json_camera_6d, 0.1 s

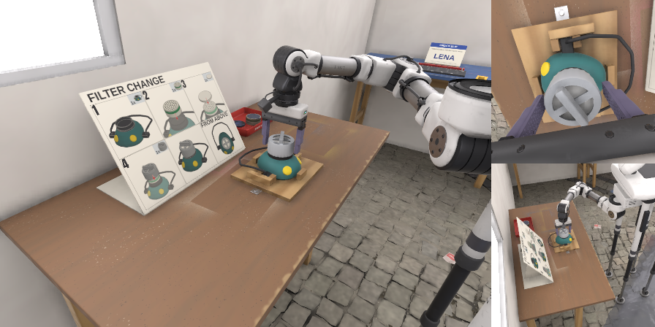R 99 -54 819, -3 86 51, -85 -29 43, 87. Base. Camera 1280, 2 -86 -51
{"arm": {"position": [0.099, -0.054, 0.819], "rotation": [-0.518, 0.418, -0.746, -0.855, -0.287, 0.433], "gripper": 0.087}, "base": [0.000, 0.000, 0.000]}

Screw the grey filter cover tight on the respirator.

{"arm": {"position": [0.099, -0.054, 0.819], "rotation": [-0.039, 0.501, -0.865, -0.999, -0.047, 0.018], "gripper": 0.087}, "base": [0.000, 0.000, 0.000]}
